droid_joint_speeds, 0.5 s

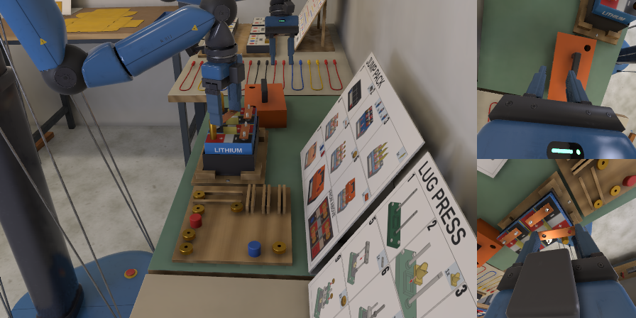R joints -13 10 103 -1 -112 43, 477 -125 159, 1 -1 -100, -50 -86 0, 71. L joints 9 37 57 24 -98 81, 636 218 161, -2 -41 -91, -100 4 0, 40. Torso joints 843. Base. Camera 513 -1028 570, -1 86 -51, 100 -1 -4

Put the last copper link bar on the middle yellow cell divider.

[-0.36, -0.03, -0.12, 0.01, 0.15, -0.42, 0.37, 0.00, 0.00, 0.00, 0.00, 0.00, 0.00, 0.57, 0.000, 0.000, 0.000, 0.000]
